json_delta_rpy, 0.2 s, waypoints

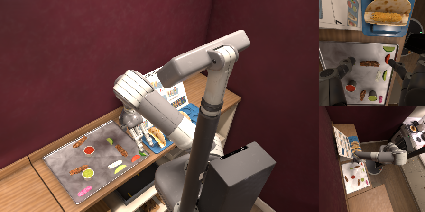R 494 115 982, 0 -1 -100, -97 -23 0, 94, tips 0 -60 176, 30 125 157, 0 57 178, -30 124 157. Base. Camera -422 524 2083, 63 -39 -67, -48 -87 5

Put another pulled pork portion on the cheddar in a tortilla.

{"arm": {"position": {"x": -4.7, "y": 45.5, "z": -16.5}, "rotation": {"roll": 0.3, "pitch": 0.1, "yaw": 0.1}, "grip": 0.62, "thumb": {"thumb_x": 0.0, "thumb_y": -1.2, "thumb_z": 0.0}, "index": {"index_x": 0.0, "index_y": -0.6, "index_z": 0.6}, "middle": {"middle_x": 0.0, "middle_y": 0.3, "middle_z": 0.0}, "ring": {"ring_x": 0.0, "ring_y": 0.0, "ring_z": 0.3}}, "base": {"forward": 0.2, "left": 0.0, "turn_left": 0.0}}
